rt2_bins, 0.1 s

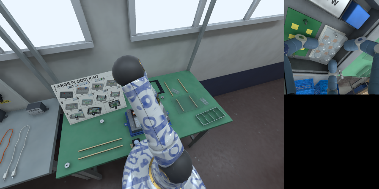R 399 -117 846, 1 -29 -96, 1 -96 29, 48, tips 0 -34 136, 26 18 135, -26 17 135. Base. Camera 13 129 1605, 61 -19 -77, -29 -96 0

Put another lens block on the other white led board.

0 128 128 129 128 128 128 165 128 128 128 129 128 129 128 129 129 128 128 128
